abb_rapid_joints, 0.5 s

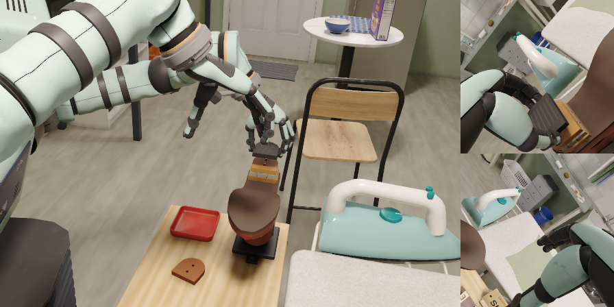R joints 162 71 -101 89 -106 104 -164, 542 -183 383, 0 0 -100, 100 0 0, 81, tips 13 -10 103, 18 89 104, 3 90 105. L joints 110 45 -49 86 105 -113 84, 635 55 225, 0 -1 -100, -97 24 0, 41, tips 13 -12 105, 18 -66 105, 3 -66 105. Torso joints 106. Base. Camera 510 -736 673, 6 86 -50, 100 -4 5
T_ROB_R: MoveAbsJ [162.4,71.5,-101.2,89.4,-105.8,103.9,-164.1], vmax, fine, tool0;
T_ROB_R: g_MoveTo 80.6;
T_ROB_R: Set_thumb [12.6,-10.3,103.3];
T_ROB_R: Set_index [17.8,89.0,104.3];
T_ROB_R: Set_middle [3.4,89.6,105.3];
T_ROB_L: MoveAbsJ [110.1,45.2,-49.2,85.7,104.5,-112.8,83.5], vmax, fine, tool0;
T_ROB_L: g_MoveTo 41.4;
T_ROB_L: Set_thumb [12.7,-12.0,104.6];
T_ROB_L: Set_index [18.3,-65.8,105.3];
T_ROB_L: Set_middle [2.9,-66.3,105.3];
Set_torso [106.2];
Set_base [0.0,0.0,0.0];

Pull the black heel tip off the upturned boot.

T_ROB_R: MoveAbsJ [156.7,64.7,-96.5,88.4,-109.5,103.7,-155.9], vmax, fine, tool0;
T_ROB_R: g_MoveTo 74.4;
T_ROB_R: Set_thumb [12.7,-2.2,105.3];
T_ROB_R: Set_index [17.8,81.3,105.3];
T_ROB_R: Set_middle [3.4,85.6,105.3];
T_ROB_L: MoveAbsJ [111.5,49.9,-47.5,86.3,109.5,-115.3,81.9], vmax, fine, tool0;
T_ROB_L: g_MoveTo 26.6;
T_ROB_L: Set_thumb [14.0,-38.5,98.0];
T_ROB_L: Set_index [17.3,-48.4,101.8];
T_ROB_L: Set_middle [3.8,-56.0,102.9];
Set_base [0.1,0.1,0.0];
